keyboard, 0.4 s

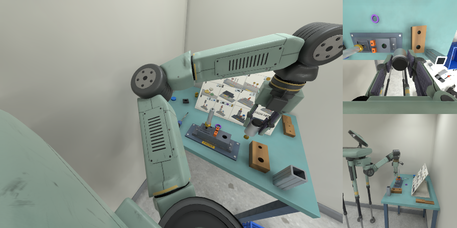R 292 299 267, 0 100 0, 85 0 -53, 36. Base. Camera 487, 0 68 73, 100 0 0

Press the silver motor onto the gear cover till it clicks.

> a45 f21 w33 x36
